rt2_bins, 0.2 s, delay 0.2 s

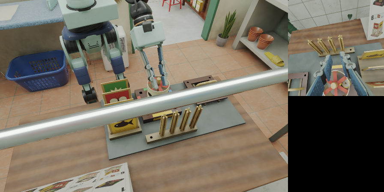R 633 126 1020, 66 -2 -75, -3 -100 0, 25. Camera 978 -85 1434, -58 26 -77, 42 91 -1

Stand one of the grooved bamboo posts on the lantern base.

0 149 121 115 128 128 119 210
